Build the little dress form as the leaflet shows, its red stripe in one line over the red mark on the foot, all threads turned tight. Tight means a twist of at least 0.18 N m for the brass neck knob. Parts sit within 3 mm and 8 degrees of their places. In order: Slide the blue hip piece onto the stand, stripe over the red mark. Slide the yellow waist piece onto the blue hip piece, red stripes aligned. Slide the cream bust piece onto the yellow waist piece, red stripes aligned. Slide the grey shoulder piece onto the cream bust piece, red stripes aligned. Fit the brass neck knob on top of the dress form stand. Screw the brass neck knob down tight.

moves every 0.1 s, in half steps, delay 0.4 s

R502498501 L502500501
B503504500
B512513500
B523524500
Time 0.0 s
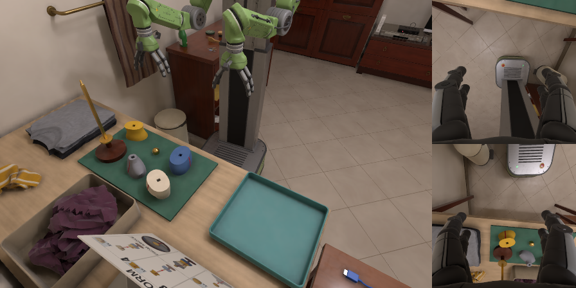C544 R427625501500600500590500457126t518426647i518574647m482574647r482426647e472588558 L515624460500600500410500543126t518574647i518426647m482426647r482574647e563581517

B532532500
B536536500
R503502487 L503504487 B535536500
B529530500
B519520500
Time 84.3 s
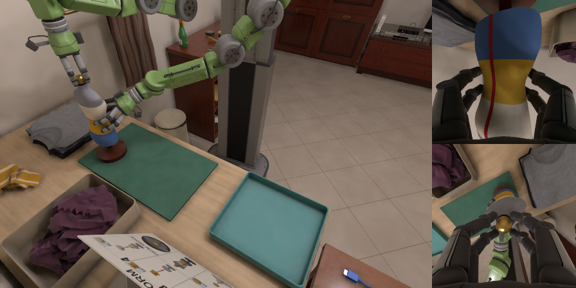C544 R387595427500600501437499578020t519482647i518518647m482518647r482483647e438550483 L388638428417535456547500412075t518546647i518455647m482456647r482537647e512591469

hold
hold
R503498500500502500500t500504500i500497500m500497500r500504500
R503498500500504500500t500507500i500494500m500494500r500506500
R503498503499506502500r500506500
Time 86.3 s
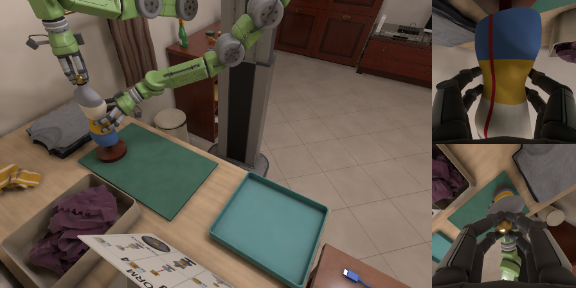C544 R387595427500600501480499598000t519495646i518508646m482507646r482493646e437553482 L388638428417535456547500412075t518546647i518455647m482456647r482537647e512590469

R503496503500604500500r500516492
R504496501500602500500e495500496
R504496501502602501500e497492497
R504496501502602501500e498494496
R504496501500602500500e497500497
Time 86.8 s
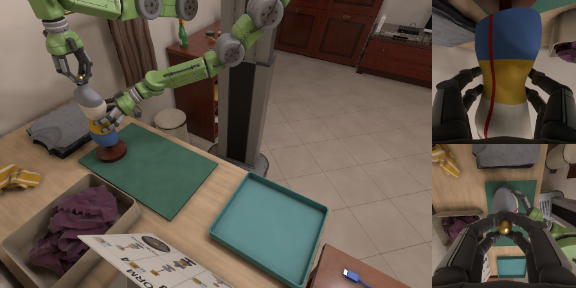C544 R387595427500600500563500578000t519495646i518508646m482507646r482494646e438553482 L388638428417535456547500412075t518546647i518455647m482456647r482537647e512590469

R504496501499602502500e497500497
R504496501499604502500e497498497
R504496501500604500500e495498496
R503496500500602500500e495498496
R503496500500602500500e495500496
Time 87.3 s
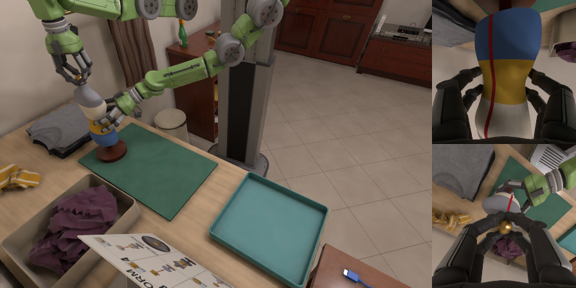C544 R387595427500600501600500492000t519495646i518508646m482507646r482494646e437554482 L388638428417535456547500412075t518546647i518455647m482456647r482537647e512590469

R504496501500602500500e497498497
R503496500499602502500e497498497
R503496500499602502500e497500497
R504494501500604500500e497500497
R503494503500604500500e497498497
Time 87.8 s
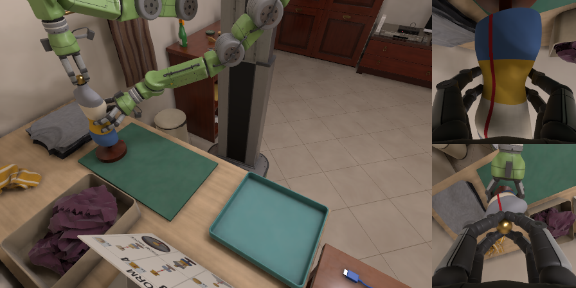C544 R387595427500600501549501413000t519495646i518507646m482507646r482494646e437554482 L388638427417535456547500412075t518546647i518455647m482456647r482537647e512590469

R502496501500602500500e497498497
R503494500499602502500
R503494503500602503500e495510496
R503496503500602500500
R503494500500600500500
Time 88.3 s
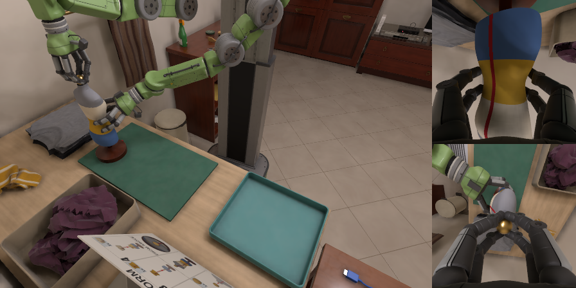C544 R387595427500600501455501411000t519495646i518507646m482507646r482494646e437554482 L388638427417535456547500412075t518546647i518455647m482456647r482537647e512590469

R502494501499584502500
R503494503499560502500
R503494503500532500500
hold
hold
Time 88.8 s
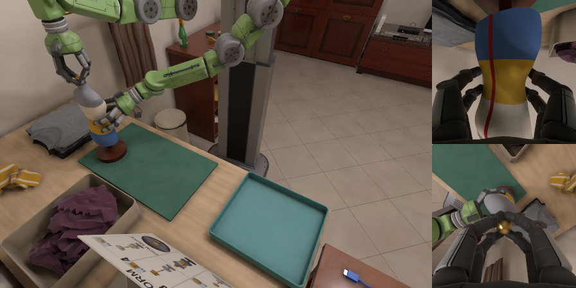C544 R387595427500600501400500493000t519495646i518507646m482507646r482494646e436558481 L388638427417535456547500412075t518546647i518455647m482456647r482537647e512590469

Rt499511495
R504494501500496500500t499506497i500490495m500490495r500510495
R504494501500492500500t499495499i500501499m500502499r500498498
R504494501500488500500t499488500i500509500m500509500r500490500
R504494501500472500500t499488500i500510500m500511500r500489500 Li499519498m499519497r499482497
